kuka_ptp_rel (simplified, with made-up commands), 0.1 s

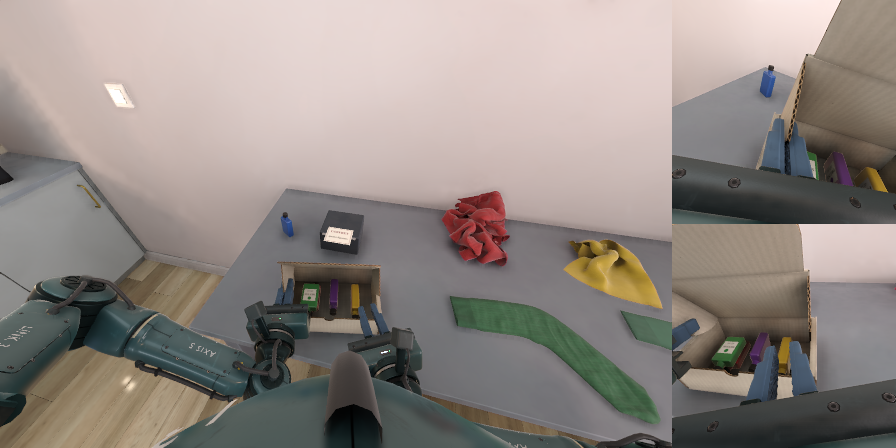R joints 16 35 -81 130 -49 -76 71, 355 -50 115, 94 20 -29, 24 -96 11, 14. L joints 55 34 -117 120 -36 -102 115, 420 129 102, 98 7 -17, 8 -100 5, 2. Torso joints 436. Base. Head 3 42. Camera 113 4 571, 74 4 -67, 5 -100 0

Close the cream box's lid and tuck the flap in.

R: PTP_REL {A1 3.98, A2 1.57, A3 -1.08, A4 1.64, A5 7.71, A6 1.79, A7 -4.61}
R: GRIP(49.6)
L: PTP_REL {A1 0.03, A2 0.01, A3 0.02, A4 0.06, A5 0.03, A6 -0.02, A7 -0.05}
L: GRIP(4.0)
